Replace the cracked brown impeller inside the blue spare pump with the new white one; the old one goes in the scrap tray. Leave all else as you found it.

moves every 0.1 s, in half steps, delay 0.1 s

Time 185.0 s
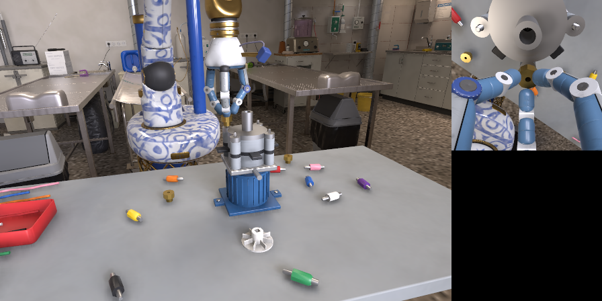C521 R500538406500600500410500455015t500484647i513507645m486508647e458450472

R500510502500412500500
R502510502500392500500
R502508502502388500500i503499503
R500508502502388502500m501500500e487504485
R500508502502388502500t500501500i504498503
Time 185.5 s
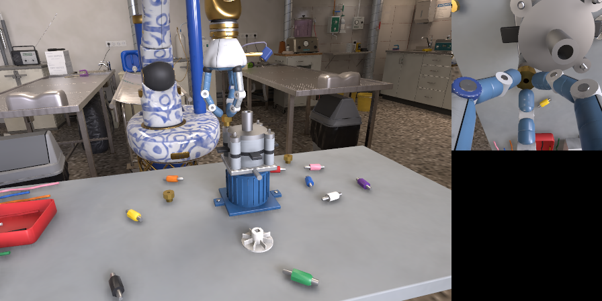C521 R500538406500600499472499404014t500484647i511509645m486508647e456450471

R500510502504388501500i505499503
R500510502504388501500i506499503
R498510502502388500500i507499503
R498510502502388502500i508499504
R498510502502388502500t500499500
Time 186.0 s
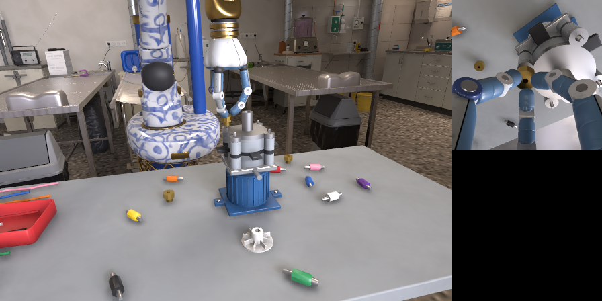C521 R500538406501600499569499428013t500485647i511508645m487508646e453450469

R498510500502390502500i508499504
R498510500502388502500i509499504
R498510500500388500500i510499504
R498510500500388500500
R496510499500386502500i510501504
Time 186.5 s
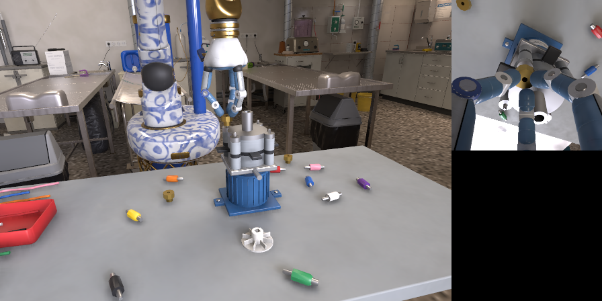C521 R500538406501600500595499533014t500484647i511506646m487508646e450451466

R498510500500386502500t500501499
R498510500500390500500t500501500i511501505
R496510497500388500500
R498510498500388500500i511502505e480508479
R498510498500388500500e478510479
